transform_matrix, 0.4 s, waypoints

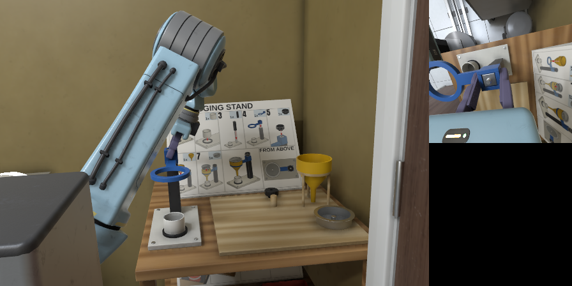R 557 -154 1033, 1 44 -90, 100 0 2, 32. Base. Camera -346 -194 1258, 97 -8 -23, -9 -99 -5
matrix: -0.008 1.000 0.014 0.557 0.900 0.001 0.437 -0.154 0.437 0.016 -0.900 1.033; gripper: 0.032
base: 0.000 0.000 0.000

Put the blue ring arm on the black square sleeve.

matrix: -0.007 1.000 0.013 0.556 0.900 0.001 0.436 -0.154 0.436 0.015 -0.900 1.031; gripper: 0.045
